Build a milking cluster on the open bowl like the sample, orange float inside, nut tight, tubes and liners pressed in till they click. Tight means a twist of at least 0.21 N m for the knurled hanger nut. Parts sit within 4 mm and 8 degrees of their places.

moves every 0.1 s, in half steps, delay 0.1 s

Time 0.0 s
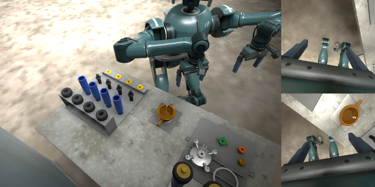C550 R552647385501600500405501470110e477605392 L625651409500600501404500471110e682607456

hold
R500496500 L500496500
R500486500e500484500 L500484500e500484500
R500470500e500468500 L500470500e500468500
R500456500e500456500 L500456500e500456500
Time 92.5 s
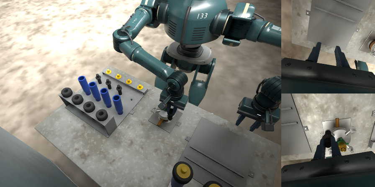C550 R529667355500600500411500546016e475601405 L595651327500600500413500550040e659595366

hold
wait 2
R500500500500500500500
hold
hold
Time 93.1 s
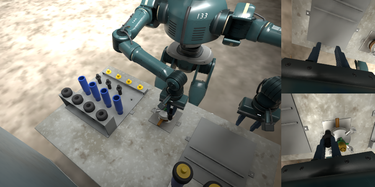C550 R529667355500600500411500546016e474601406 L595651327500600500413500550040e659595366

hold
R500500500500500500512
hold
hold
hold
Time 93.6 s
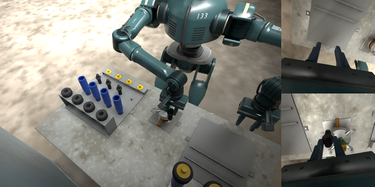C550 R529667355500600500411500546028e474601406 L595651327500600500413500550040e659595366

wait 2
R500474500502500501500
R500448500
R493438506
R481452516
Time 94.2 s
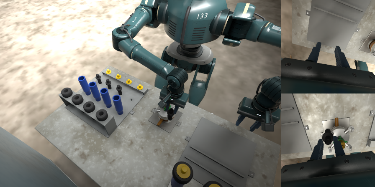C550 R529661355500600501411500546028e474598406 L595651327500600500413500550040e659595366

R457472535
R434490554500500500503
R421508566
R416518569500500500503
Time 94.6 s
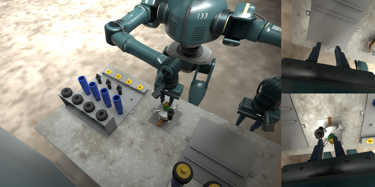C550 R521655361500600500411500546030e465594411 L595651327500600500413500550040e659595366

R415524571
R415524571
R415524572
R415524572502500501503
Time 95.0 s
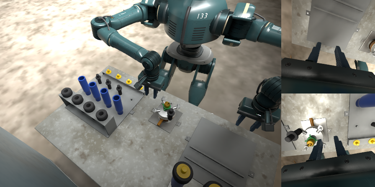C550 R504659376500600500411500546033e447595426 L595651327500600500413500550040e659595366

R415522571
R415522571e450506597
R415524571e458504600
R418524569500500500503e465504604
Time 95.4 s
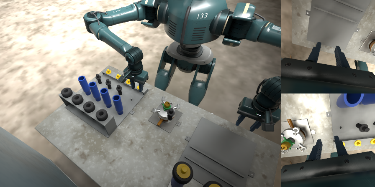C550 R486663390500600500411500546036e435597445 L595651327500600500413500550040e659595366

R418524569
R418524569
R425528563
R434534554
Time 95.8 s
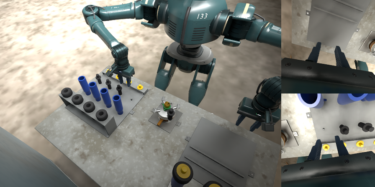C550 R468668404500600500411500546039e429599467 L595651327500600500413500550040e659595366

R455540539
R472540524
R487528512
hold
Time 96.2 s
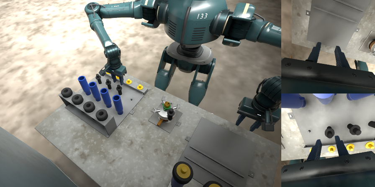C550 R458676413500600500411500546039e428602479 L595651327500600500413500550040e659595366

hold
hold
hold
R501512498
R499524497500500500494
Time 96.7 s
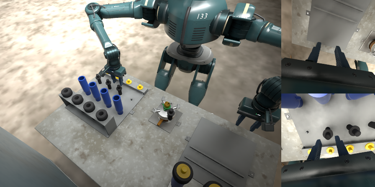C550 R457678413500600500411500546039e428602480 L595651327500600500413500550040e659595366

R499532497
R500534500500500500488
R500532500
R500528500
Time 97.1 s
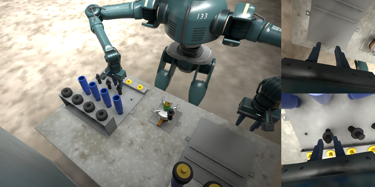C550 R457683413500600500411500546027e428604478 L595651327500600500413500550040e659595366

R500518500
hold
hold
R500500500500500500481
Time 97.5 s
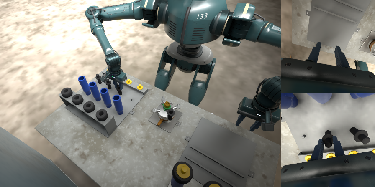C550 R457687413500600500411500546027e428606477 L595651327500600500413500550040e659595366

hold
hold
hold
hold
